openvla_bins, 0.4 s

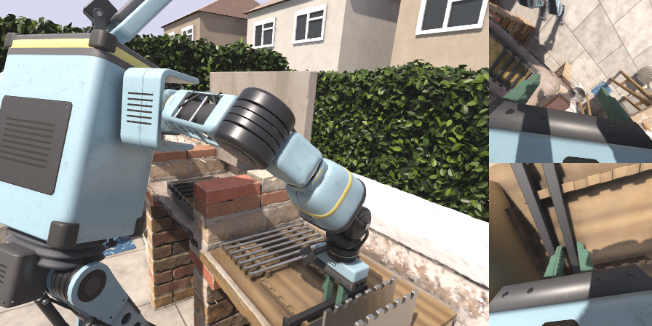R 202 313 673, -6 96 28, -51 -27 82, 26. L -568 -241 1198, -5 96 26, -91 -15 38, 110. Base. Camera 506, 5 -96 -26

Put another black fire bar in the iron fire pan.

128 128 128 128 128 128 0 128 128 128 128 128 128 255 128 128 128
